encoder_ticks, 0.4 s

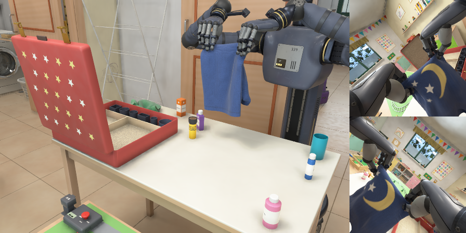R joints 91 37 -58 111 56 -76 46, 576 -66 366, 40 19 -90, 81 38 44, 2, tips 14 35 124, 21 52 126, 4 51 128, -13 47 122, -27 49 109. L joints 101 41 -71 111 62 -67 50, 576 67 367, 39 -19 -90, -81 39 -44, 1, tips 16 -32 124, 22 -50 126, 2 -47 125, -12 -47 122, -28 -49 109. Torso joints 584. Base. Camera 1374 643 533, -61 -69 -38, -75 66 0
3079,2475,1387,3315,2688,1188,2566,2,14,35,124,21,52,126,4,51,128,-13,47,122,-27,49,109,3200,2518,1237,3310,2749,1281,2613,1,16,-32,124,22,-50,126,2,-47,125,-12,-47,122,-28,-49,109,584,0,0,2048

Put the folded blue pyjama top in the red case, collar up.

3078,2477,1388,3316,2689,1189,2565,0,21,74,104,19,28,114,6,36,118,-13,47,122,-27,49,109,3200,2517,1236,3310,2748,1280,2615,0,20,-70,106,18,-27,114,5,-37,119,-13,-47,122,-27,-49,109,584,9,-1,1909
